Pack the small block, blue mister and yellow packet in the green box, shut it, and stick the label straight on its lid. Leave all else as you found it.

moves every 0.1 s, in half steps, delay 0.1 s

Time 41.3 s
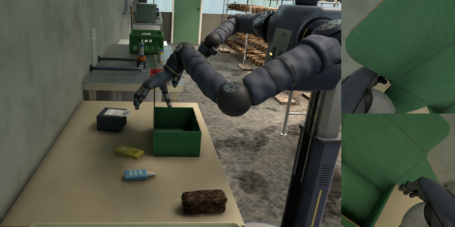C521 R525596590500600500401500489096t515488623i521606624m504606625r487607622l472604602e590531663 L490595517500600500599500511096t515512623i521394624m504394625r487393622l472396602e547564447

hold
R493492514498500502500 L500498482502506500500
R483482536495498505500 L501498453504514499500
R473470558494498509500 L500500420506524499500
R463462573493498514500 L502504400508532498500
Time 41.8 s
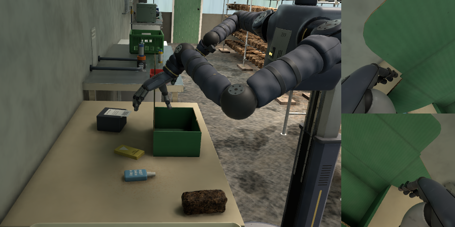C521 R523593596498600497401497488096t515488623i521606624m504606625r487607622l472604602e593527663 L490595511501600502600499504096t515512623i521394624m504394625r487393622l472396602e549564442

R454462578491498518500 L503512391508536498500e565488387
R449464582489498518500 L505520393508538498500e569484397
R440470575490500520500 L506528397507536496500e570484411
R427476562493502526500 L511534400505536497500
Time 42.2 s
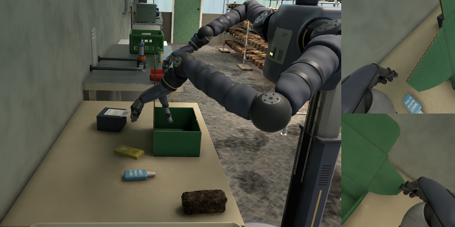C521 R512585612485598491402484488096t515488623i521606624m504606625r487607622l472604602e604514663 L492598488503600507597499476096t515512623i521394624m504394625r487393622l472396602e563562419

R423478523495498525500 L517540401504538499500
R425476474496492523500 L523544402502538500500
R437468439500486520500 L530546404500536502500
R450460424501482514500 L537544407499536504500
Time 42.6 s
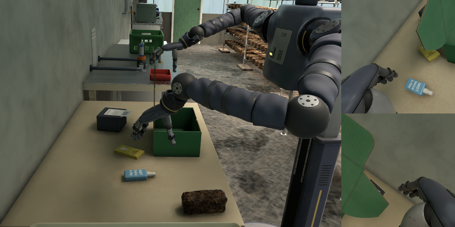C521 R495580613468594486407466485096t515488623i521606624m504606625r487607622l472604602e600519664 L496607467506600508587499451096t515512623i521394624m504394625r487393622l472396602e577559405

R460448422500476510500 L545542407497538507500
R467442425500474508500 L549538411496538509500
R475442436502476508500 L546530424494532509500
R482450451501478506500 L539520439493524507500
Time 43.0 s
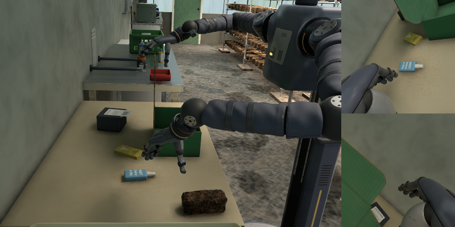C521 R487568596464591480414460469096t515488623i521606624m504606625r487607622l472604602e590530663 L506616447502600505571502429096t515512623i521394624m504394625r487393622l472396602e591556397

R488468472498486502500 L525512462495516505500
R494488489 L511506484498508502500
hold
R500500502500500502500
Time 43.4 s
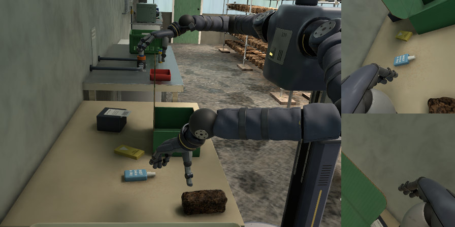C521 R485563591465591477417458462096t515488623i521606624m504606625r487607622l472604602e584534661 L510618440499600502563503423096t515512623i521394624m504394625r487393622l472396602e597554394

hold
hold
B505500500
B517500500
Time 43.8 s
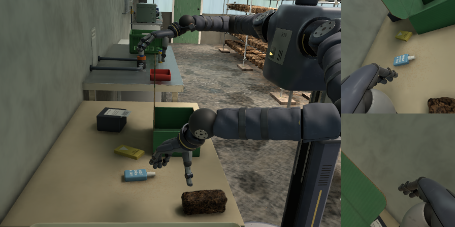C521 R485563591464590477418458462096t515488623i521606624m504606625r487607622l472604602e585533661 L510618440499600502563502423096t515512623i521394624m504394625r487393622l472396602e597555394

B529500501
B532500501
B523500500
B509500497
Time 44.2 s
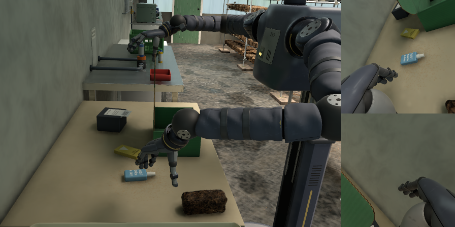C521 R472563590464591477418458462096t515488623i521606624m504606625r487607622l472604602e575533660 L498618439499600502564502423096t515512623i521394624m504394625r487393622l472396602e587554393

B500500485
B498500468
R516494507 L509492506 B499500451
R495504507 B500500440
